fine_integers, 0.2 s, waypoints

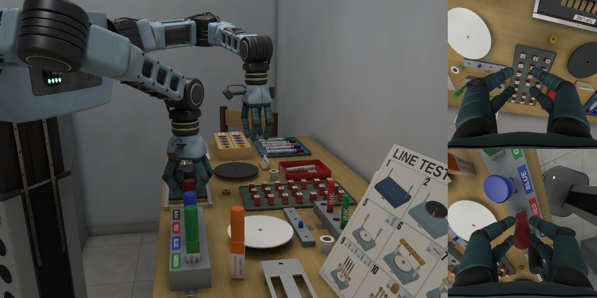R 383 67 139, 0 0 -100, -97 -25 0, 20, tips 18 -18 131, 19 18 131, -19 18 131, -19 -18 131. L 435 323 216, 1 0 -100, -71 70 0, 26, tips 19 21 131, 19 -21 131, -19 -20 131, -19 20 131. Base. Camera 865 -627 487, -47 84 -29, 88 48 -2
38344,6686,13851,-24761,19255,-1,2028,1830,-1838,13126,1857,1809,13119,-1857,1812,13126,-1857,-1818,13112,43525,32315,21552,-12061,28943,21,2553,1859,2070,13145,1857,-2103,13066,-1857,-2026,13087,-1857,2023,13085,0,0,0

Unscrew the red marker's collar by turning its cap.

38383,6713,13795,-16807,26504,-31,2074,1820,-1859,13149,1857,1834,13128,-1857,1794,13143,-1857,-1894,13073,43514,32329,21548,-12062,28946,24,2569,1859,2064,13148,1857,-2104,13060,-1857,-1957,13035,-1857,1953,13033,-2,3,1
